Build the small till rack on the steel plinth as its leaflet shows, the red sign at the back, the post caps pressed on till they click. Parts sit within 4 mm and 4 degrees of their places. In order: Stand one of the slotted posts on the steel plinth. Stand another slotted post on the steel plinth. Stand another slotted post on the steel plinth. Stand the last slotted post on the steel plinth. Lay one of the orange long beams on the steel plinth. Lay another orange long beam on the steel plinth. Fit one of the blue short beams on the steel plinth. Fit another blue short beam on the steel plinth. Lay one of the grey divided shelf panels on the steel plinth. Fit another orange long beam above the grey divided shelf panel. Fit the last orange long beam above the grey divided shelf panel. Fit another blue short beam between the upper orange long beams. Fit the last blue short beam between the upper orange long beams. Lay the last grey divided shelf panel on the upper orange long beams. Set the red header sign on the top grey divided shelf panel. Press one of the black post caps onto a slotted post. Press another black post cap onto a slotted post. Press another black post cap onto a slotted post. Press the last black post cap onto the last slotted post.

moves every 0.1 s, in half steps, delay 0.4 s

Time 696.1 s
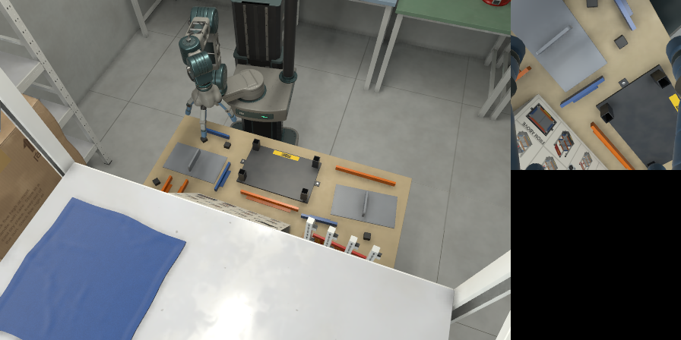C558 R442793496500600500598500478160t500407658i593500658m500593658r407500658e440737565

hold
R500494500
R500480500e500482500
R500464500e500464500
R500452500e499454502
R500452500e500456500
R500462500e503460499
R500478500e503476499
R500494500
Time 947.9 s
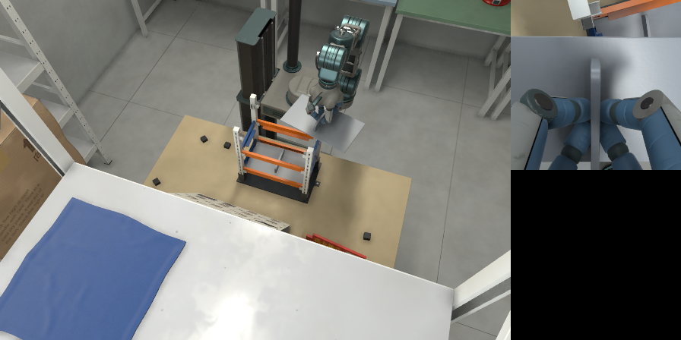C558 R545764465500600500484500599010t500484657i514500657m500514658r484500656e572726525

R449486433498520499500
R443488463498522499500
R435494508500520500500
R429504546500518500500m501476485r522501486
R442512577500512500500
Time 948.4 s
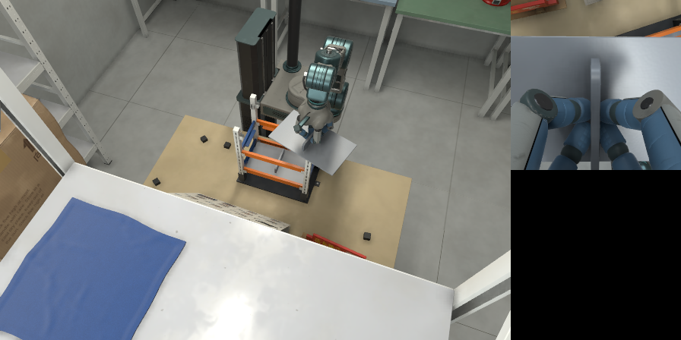C558 R533760441500600501491499600010t500484657i514500657m500514658r484500656e555728500

R460520593500506500500
R475526601501504503500
R478528603501504503500
R480528607502506501500
R483534599502506501500
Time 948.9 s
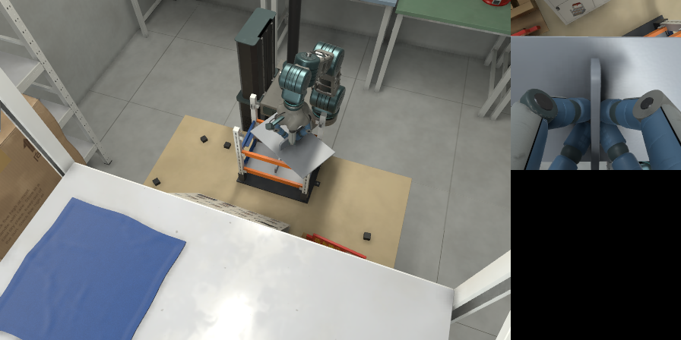C558 R516760445500600501507499600010t500484657i514500657m500514658r484500656e549728499

R490550566
R497562527
R499556504i478501486m501476485r522501486
R500538500i478501486m501476485r522501486
R502524501i478501486m501476485r522501486e488508500
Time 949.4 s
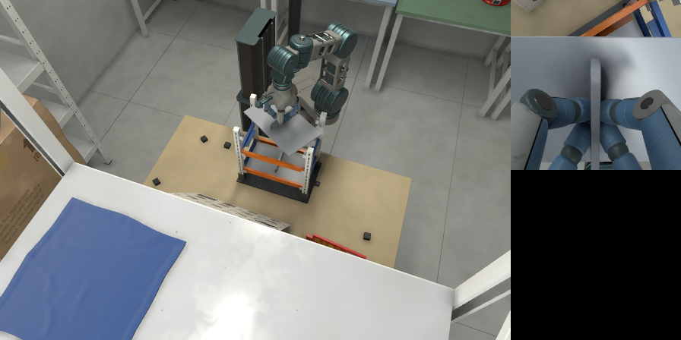C558 R510769472500600500513500599010t500484657i514500657m500514658r484500656e561726517

R502518501i478501487m501476486e480514506
R496520499i478501486m501476485r522501486e477514513
R500522500i478501486m501476485r522501486e473512518
R501520498499496497500i478501486m501476485r522501486e470514523
R497518498499494497500i478501486m501476485r522501486e462514532
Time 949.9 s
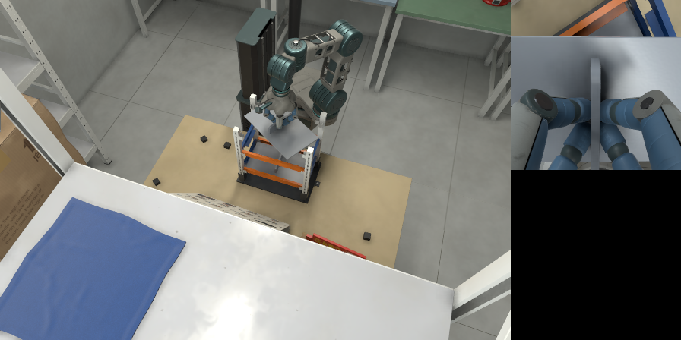C558 R510781475499600501513499599010t500484657i514500657m500514658r484500656e564726519

R499518497501492498500i478501486m501476485r522501486e447514544
R500516500500490500500i478501486m501476485r522501486e432514556
R497516498498490499500i478501486m501476485r522501486e417510560
R497514498499492497500i478501486m501476485r522501486e406506560
R501516498499492497500i478501487m501476486r522501486e403502553
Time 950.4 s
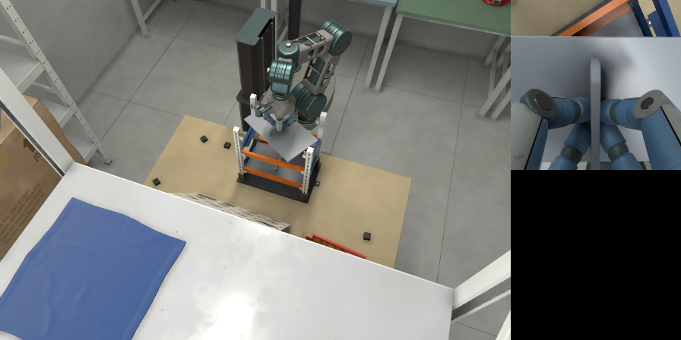C558 R509785475499600501511499599010t500484657i514500657m500514658r484500656e556730526

R504516498500490500500i478501487m501476486r522501486e410500539
R501518503499486502500i479501487m501476485r522501486e445502521
R501526503499482502500i479501487m501476486r522501487e497504505
R502536501499472502500i479501487m501476485r522501486e516504501
R503552499501460503500i479501487m501476485r522501486
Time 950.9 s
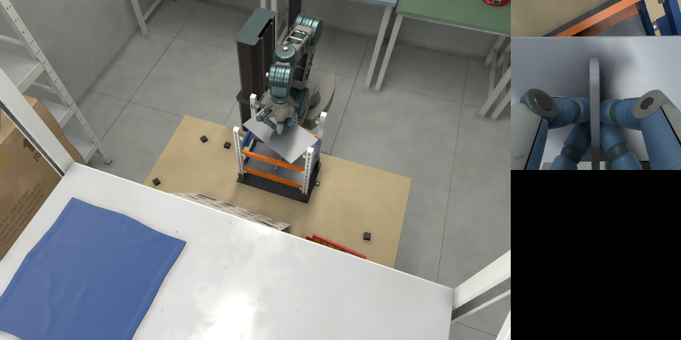C558 R509789475500600501502499600011t500484657i514500656m500514658r484500656e533733541

R500554500500456500500i479501487m501476485r522501486
R500540500500464500500i479501487m501476485r522501486
R502522501500478500500i479501487m501476485r522501486
R500508500500490500500i479501487m501476485r522501486
Ri479501487m501476485r522501486
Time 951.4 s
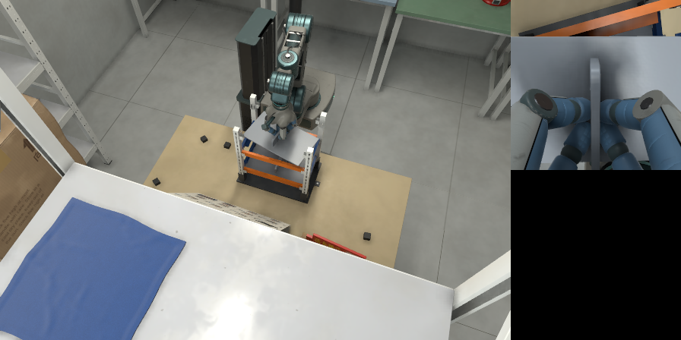C558 R509799475499600501480499598010t500484657i514500657m500514658r484500656e527733544

Ri479501487m502476485r522501486
Ri479501487m502476485r522501486
R502498501497500501500i479501487m502476485r522501486
R502498501493498503500i479501487m502476485r522501486
R502500501492496504500i479501487m502476485r522501486
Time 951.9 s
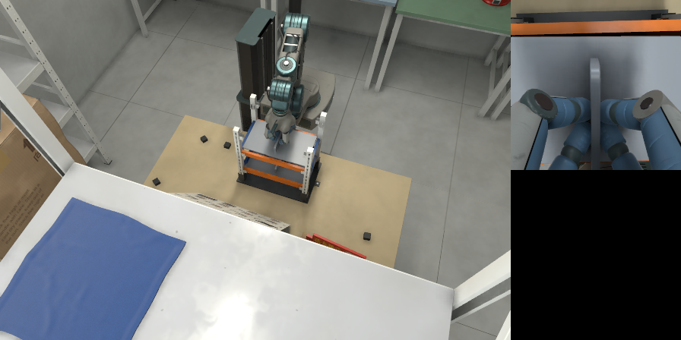C558 R509805475499600502462498592010t500484657i514500657m500514658r484500656e526733544

R501500503493496507500i479501487m502476485r522501486
R501502503494498506500i479501487m502476485r522501486
R502506501i479501487m502476485r522501486
R500510500i479501487m502476485r522501486
R500510500i479501487m502476485r522501486
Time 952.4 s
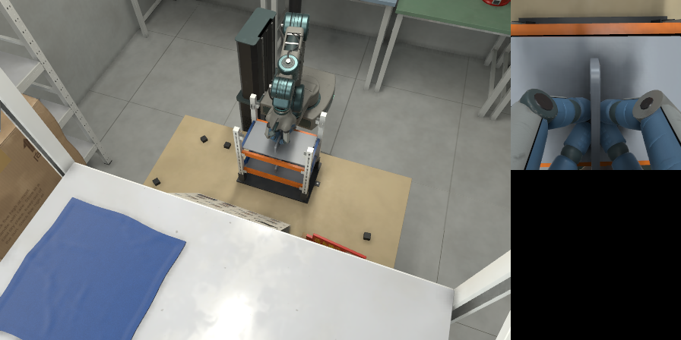C558 R509805475497600497460501592010t500484657i514500657m500514658r484500656e526735547

R502508501i479501487m502476485r522501486
R501504503i479501487m502476485r522501486
R501502503i479501487m502476485r522501486
R502500504i479501487m502476485r522501486
R502500504i479501487m502476485r522501486
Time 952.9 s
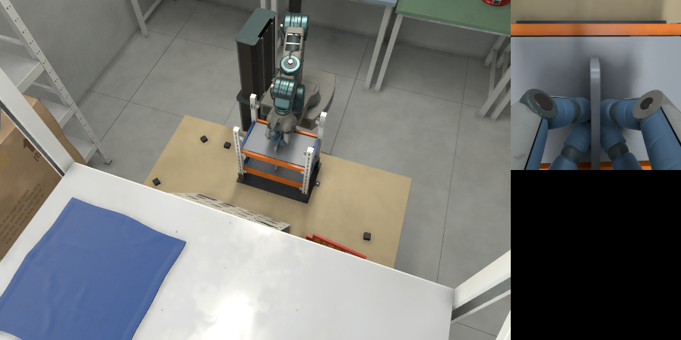C558 R509808475495600495460502591010t500484657i514500657m500514658r484500656e526736549

R500502500504500498500i479501487m502476485r522501486
R499506497507500497500i479501487m502476485r522501486
R498508496508500498500i479501487m502476485r522501486
R499508497507500497500i479501487m502476485r522501486e492488480
R499508497i479501487m502476485r522501486
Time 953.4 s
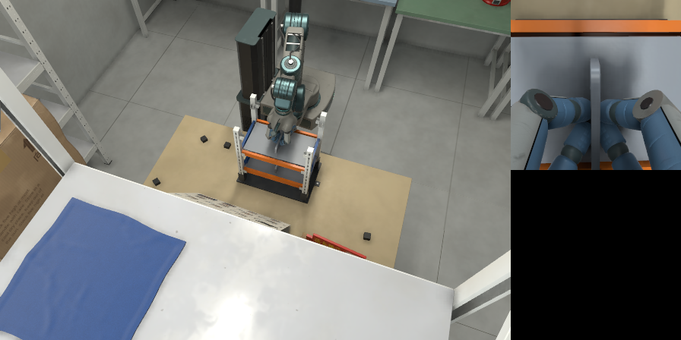C558 R510809476495600495460502591010t500484657i514500657m500514658r484500656e526736550

R498508499i479501487m502476485r522501486
R500506500i479501487m502476485r522501486
Ri479501487m502476485r522501486
R500502500i479501487m502476485r522501486
Ri479501487m502476485r522501486
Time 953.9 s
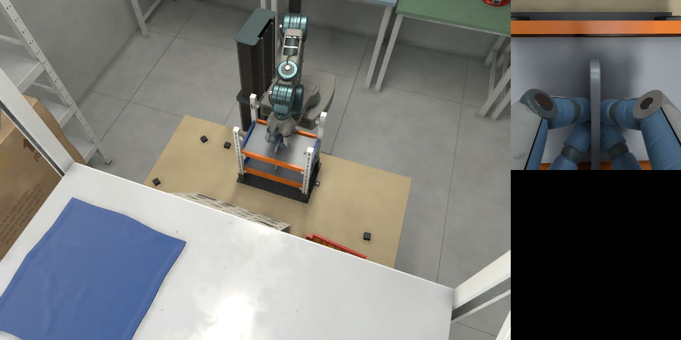C558 R509811475497600501460498591010t500484657i514500657m500514658r484500656e525733545

Ri479501487m502476485r522501486
Ri479501487m502476485r522501486
Rt500508496i488500494m501486493r512500493
Rt500501500i499500500m500499500r501500500
R500500500t500498500i502500500m500502500r498500500
R500498500t500496500i504500500m500504500r496500500
R500492500t500491500i510500500m500512499r491500500
R500478500t500485499i516500499m500518498r484500500
R503462499t500488500i514500500m500515499r487500501
R508450498t500494500i508500500m500507500r494500501
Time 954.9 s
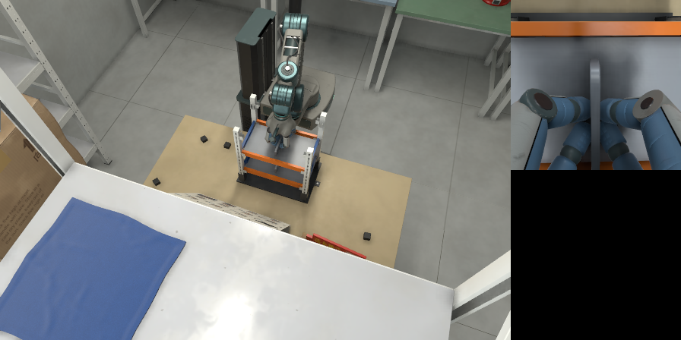C558 R509812475497600500460499591013t500483658i515500657m500515658r483500657e525733545

R527446492
R559448479498500499500t500501500e495498489
R586454468t500501500m500499500e498494477
R596464463498500499500e504490464
R598474459e511486457
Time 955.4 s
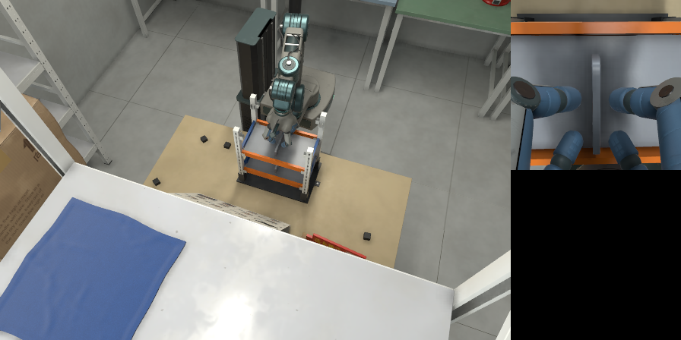C558 R510804475497600500460499592045t500468657i531500657m500532657r468500657e525734546

R600478458e520482451
R596480456498500499500e529482449
R591486457e532484452
R583492457e534484453
R576496457498500499500e534486453
